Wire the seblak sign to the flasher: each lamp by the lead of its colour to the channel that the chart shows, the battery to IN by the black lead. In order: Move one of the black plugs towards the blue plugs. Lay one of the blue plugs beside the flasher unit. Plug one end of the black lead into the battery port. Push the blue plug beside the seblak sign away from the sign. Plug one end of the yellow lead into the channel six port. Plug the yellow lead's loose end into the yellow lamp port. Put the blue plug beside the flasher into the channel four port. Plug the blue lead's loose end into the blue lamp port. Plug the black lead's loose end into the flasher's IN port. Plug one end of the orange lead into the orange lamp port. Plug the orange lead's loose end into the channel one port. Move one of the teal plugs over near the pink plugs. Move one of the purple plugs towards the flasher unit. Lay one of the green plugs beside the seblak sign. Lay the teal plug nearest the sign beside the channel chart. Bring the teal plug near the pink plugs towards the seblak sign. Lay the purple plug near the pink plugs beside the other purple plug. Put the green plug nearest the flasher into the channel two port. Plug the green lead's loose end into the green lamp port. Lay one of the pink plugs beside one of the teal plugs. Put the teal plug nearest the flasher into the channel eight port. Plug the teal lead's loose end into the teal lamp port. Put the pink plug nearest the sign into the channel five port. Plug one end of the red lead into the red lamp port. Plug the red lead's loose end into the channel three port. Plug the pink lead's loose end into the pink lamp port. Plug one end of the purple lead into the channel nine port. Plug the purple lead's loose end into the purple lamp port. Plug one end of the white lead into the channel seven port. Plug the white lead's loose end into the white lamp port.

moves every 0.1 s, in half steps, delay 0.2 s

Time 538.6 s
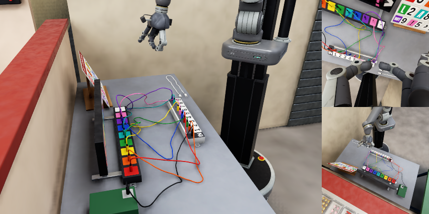C529 R493599578485598492444498583016t500479658i530622659m500519660r470625657e586478575

R547564562493456499500
R544562559489458500500
R540562555490460502500
R539560553488462503500
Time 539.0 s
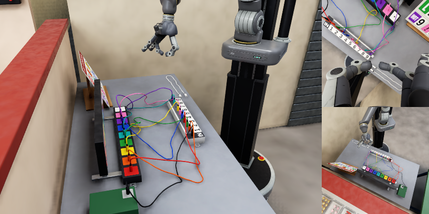C529 R504613592490598481419503558016t500479658i530622659m500519660r470625657e579478583

R540558550486464504500
R538556551485464507500
R538556551484464507500
R537556549481466506500
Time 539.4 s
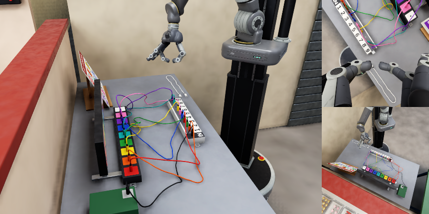C529 R512627603494595469405504532016t500479658i530622659m500519660r470625657e566483590

R535556550481466506500
R535556550479466507500
R537558549475468509500
R538558551474468510500
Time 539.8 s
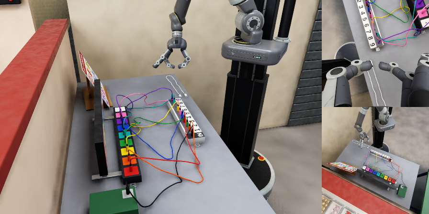C529 R521639613499589454400502505016t500479658i530622659m500519660r470625657e550492605

R536568552472468510500
R535584550470470511500
R531588541474478511500e456608603
R520582524484488507500
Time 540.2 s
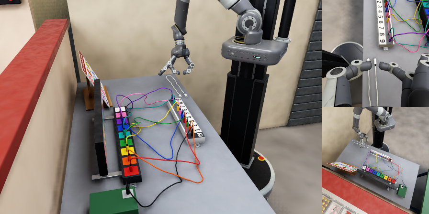C529 R529655624506577436402492481016t500479658i530622659m500519660r470625657e537512629

R509564511495494502500
R503542503
R501522502
R500508500
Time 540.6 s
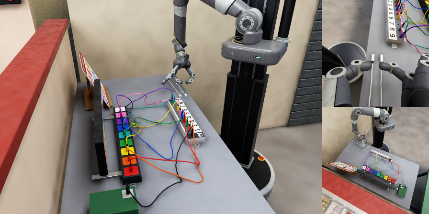C529 R532669627508571431404487475016t500479658i530622659m500519660r470625657e532527640

R500500500501500502500
hold
hold
R504518480502500499500
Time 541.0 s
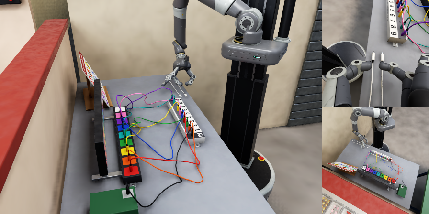C529 R532670627508572431404487475016t500479658i530622659m500519660r470625657e532528640

R510536458504502500500
R511542456505502502500
R511540466505500502500
R506532480
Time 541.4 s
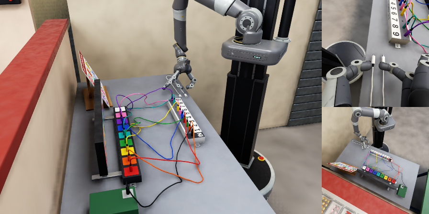C529 R533676621507573432404487476016t500479658i530622659m500519660r470625657e529531639

R499522494
R498514501
R501510502
hold
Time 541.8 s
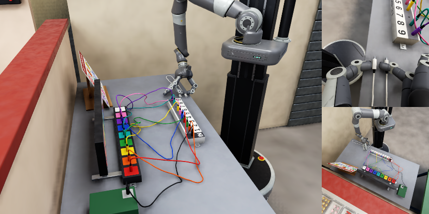C529 R534682618507574433404487475016t500479658i530622659m500519660r470625657e528535639

hold
hold
hold
Rt500505500i500503498m500495500
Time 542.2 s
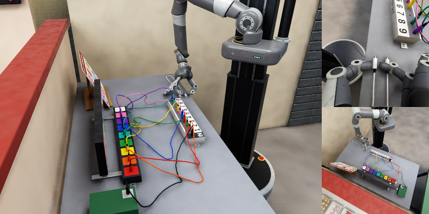C529 R534683618507574433404487476016t500479658i530622659m500519660r470625657e528536640

hold
Rm500495500
Rt500504500m500495500
Rt500503500m500495500
Rt500503500m500495500
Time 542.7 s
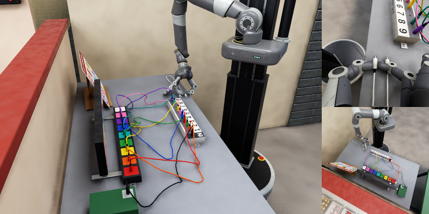C529 R534683618507574433404487476007t500484658i530624657m500514660r470625657e528536639

Rt500501498i500499501m500495497r500499500
Rt500509494i500494505m500484490r500496504
Rt500515489i500493506m500474481r500493506
Rt500518487i500492506m500471478r500492506
